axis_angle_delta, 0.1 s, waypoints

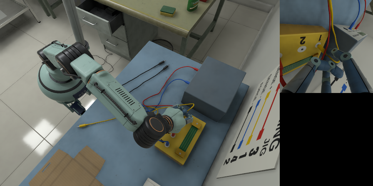R 684 88 82, 20 72 -67, 16 65 74, 14, tips 0 28 101, 8 4 147, -8 4 146. Base. Camera 723 -209 744, -33 37 -87, 81 58 -6

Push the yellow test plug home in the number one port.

position: 0.1 0.1 -1.0; rotation: 0.58 0.81 -0.12 0.2; gripper: 1.8; thumb: 0.0 0.0 0.0; index: -1.8 -0.6 -1.0; middle: 1.9 -0.4 -1.1
base: 0.0 0.0 0.0
